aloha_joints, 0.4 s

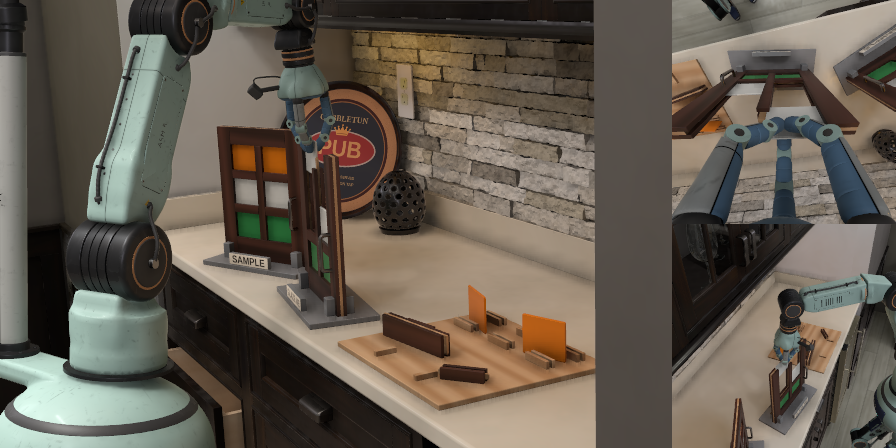R joints -10 12 77 -4 80 -14, 499 71 306, 8 -3 -100, 91 42 6, 2, tips 0 -8 146, 8 4 146, -10 6 147. Torso joints 283. Base. Camera -1045 -1320 615, 74 64 -22, 65 -76 -5
[-0.174, 0.211, 1.336, -0.072, 1.392, -0.248, 0.02, 0.000, -0.008, 0.146, 0.008, 0.004, 0.146, -0.010, 0.006, 0.147, 0.283, 0.000, 0.000, 0.000]

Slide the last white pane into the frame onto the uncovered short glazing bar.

[-0.263, 0.126, 1.626, -0.293, 1.075, -0.060, 0.00, 0.000, -0.004, 0.145, 0.003, 0.005, 0.145, -0.003, -0.001, 0.143, 0.283, 0.000, 0.000, 0.000]
